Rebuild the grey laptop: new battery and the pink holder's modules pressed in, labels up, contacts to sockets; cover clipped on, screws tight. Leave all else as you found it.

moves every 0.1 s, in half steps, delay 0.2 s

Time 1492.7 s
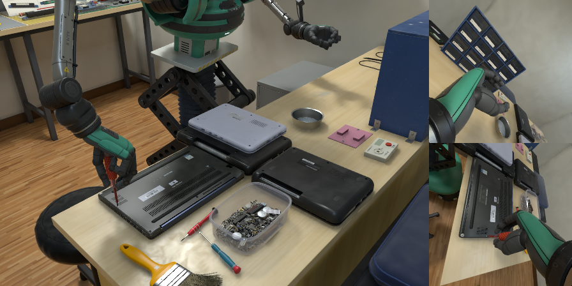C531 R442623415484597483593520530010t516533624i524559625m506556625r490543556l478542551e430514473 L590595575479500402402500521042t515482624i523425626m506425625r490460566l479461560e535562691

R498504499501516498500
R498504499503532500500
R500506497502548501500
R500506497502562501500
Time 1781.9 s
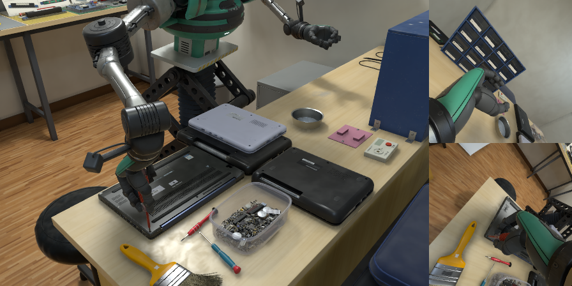C531 R462624396524597491434523572010t516532624i524558625m506556625r490544556l478542551e440561460 L590595575479500402402500521042t515482624i523425626m506425625r490460566l479461560e535562691

R502504501501536498500
R502504501501536498500
R503506500502536501500
R503506500502536501500
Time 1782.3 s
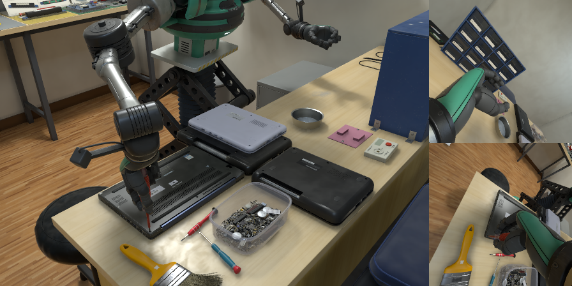C531 R463624396521597485454523586010t516532624i524558625m506556625r490544556l478542551e441562460 L590595575479500402402500521042t515482624i523425626m506425625r490460566l479461560e535562691

R502504501500534500500
R502506501501532498500
R500506500501528498500
R500504500500526500500
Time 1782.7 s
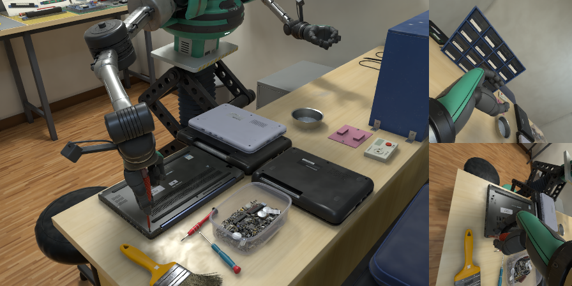C531 R463624396516597481477523595010t516532624i524558625m506556625r490544556l478542551e441562460 L590595575479500402402500521042t515482624i523425626m506425625r490460566l479461560e535562691

R502506501500524500500
R502506501501524498500
R500504500501522498500
R500504500502514501500
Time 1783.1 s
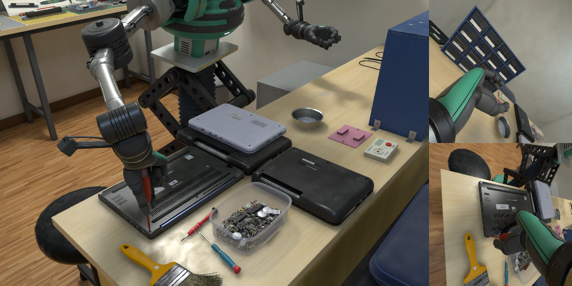C531 R463624396513597478495523597010t516532624i524558625m506556625r490544556l478542550e439562461 L590595575479500402402500521042t515482624i523425626m506425625r490460566l479461560e535562691

hold
hold
hold
R500494500
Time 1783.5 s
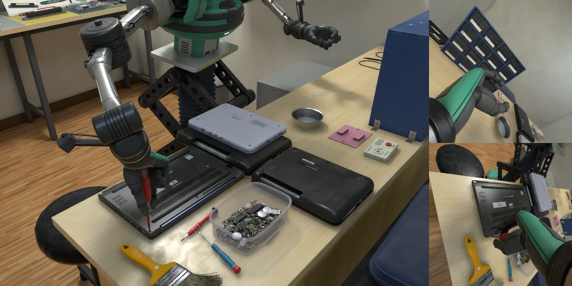C531 R463624396510597477506523597010t516532624i524558625m506556625r490544556l478542551e439562461 L590595575479500402402500521042t515482624i523425626m506425625r490460566l479461560e535562691

R500486500500492500500
R498486499498456499500
R496492499498418499500
R497498497499400502500
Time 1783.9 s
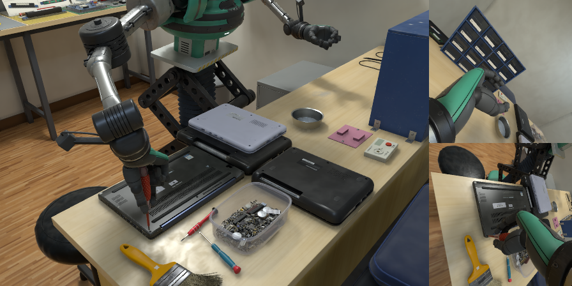C531 R463623396512597477500523597010t516532624i524558625m506556625r490544556l478542551e438561461 L590594574478500402402500522042t515482624i523425626m506425625r490460566l479461560e535562691

R498500496499396502500
R497500495499394502500
R497500495499394502500
R498500496499394502500
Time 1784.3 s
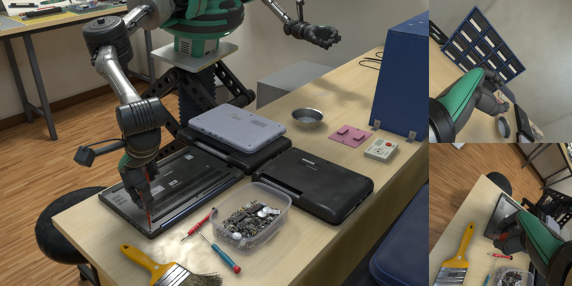C531 R463622396524597491436523573010t516532624i524558625m506556625r490544556l478542551e440560460 L590595575479500402402500521042t515482624i523425626m506425625r490460566l479461560e535562691

R499500494499394502500
R501498496500394500500
R504498495498394499500
R504498495498394499500t501518494
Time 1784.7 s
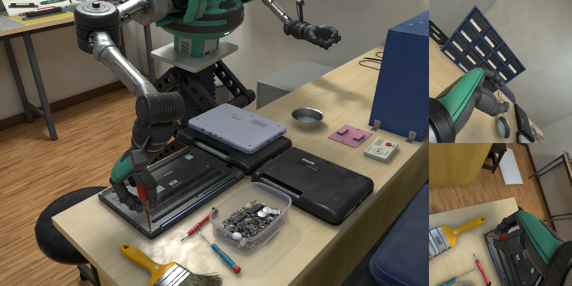C531 R462623395523597510403523506010t516532624i524558625m506556625r490544556l478542551e435552461 L590594575479500402402500521042t515482624i523425626m506425625r490460566l479461560e535562691

R501500496498396499500
R501498496498396499500
R503498497498394499500
R505498497498394499500
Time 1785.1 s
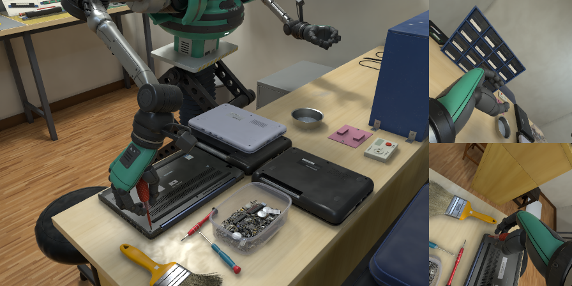C531 R462623395510597524426523437010t516532624i524558625m506556625r490544556l478542551e433535463 L590595575479500402402500521042t515482624i523425626m506425625r490460566l479461560e535562691

R505500497498396499500
R504500498497398497500
R503498500497404497500
R503498500497436497500
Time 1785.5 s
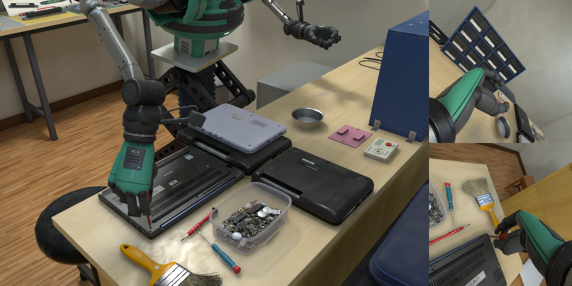C531 R462623394490596525492524403010t516532624i524558625m506556625r490544556l478542551e431525467 L590594575479500402402500521042t515482624i523425626m506425625r490460566l479461560e535562691

R501498498498474499500
hold
hold
R501502498
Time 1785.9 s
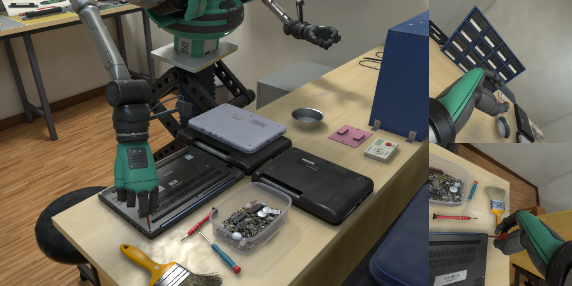C531 R462623394483597519529523407010t516532624i524558625m506556625r490544556l478542551e428524469 L590594575478500402402500522042t515482624i523425626m506425625r490460566l479461560e535562691

R501506498
R501508498
R500508500
hold
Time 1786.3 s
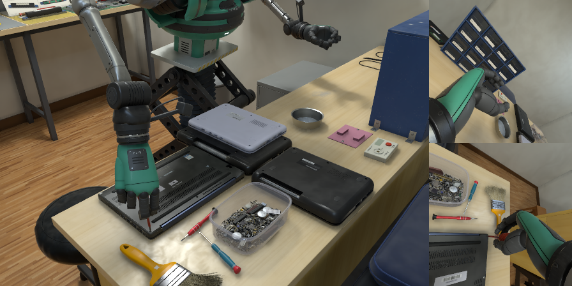C531 R463624394483597519528523407010t516532624i524558625m506556625r490544556l478542551e428525469 L590594575478500402402500522042t515482624i523425626m506425625r490460566l479461560e535562691

hold
hold
R499502502
hold
hold
R499500502
R499498502
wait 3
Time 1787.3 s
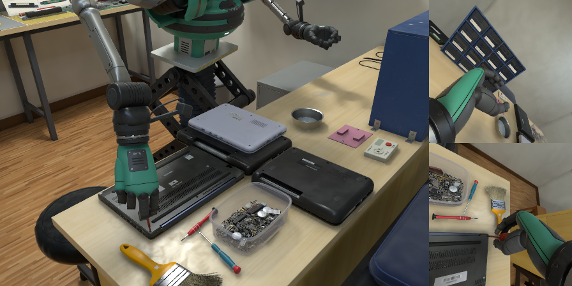C531 R462624394483597519528523407010t516532624i524558625m506556625r490544556l478542551e428525469 L590594575479500402402500521042t515482624i523425626m506425625r490460566l479461560e535562691

R500500500
hold
hold
R500502500
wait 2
R500500500
R500498500
R501498498
R500498497
hold
R500502500
hold
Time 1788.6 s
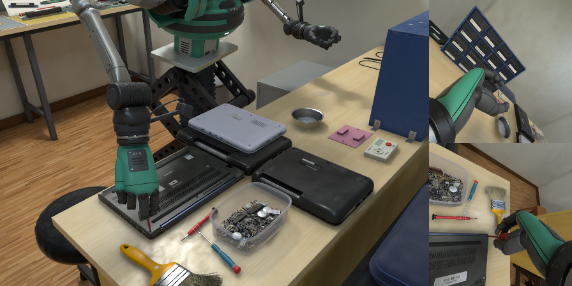C531 R462624394483597519528523407010t516532624i524558625m506556625r490544556l478542551e428525469 L590595575479500402402500521042t515482624i523425626m506425625r490460566l479461560e535562691

hold
hold
R500500503
hold
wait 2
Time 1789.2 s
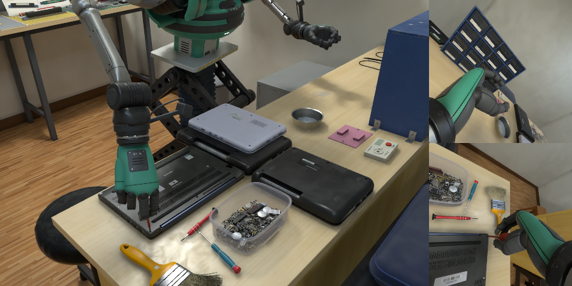C531 R463624394483597519528523407010t516532624i524558625m506556625r490544556l478542551e428525469 L590595575479500402402500521042t515482624i523425626m506425625r490460566l479461560e535562691

R500502500500504500500
R498502499500510500500
R498504499500514500500
R498504499500516500500
R500504500502518501500
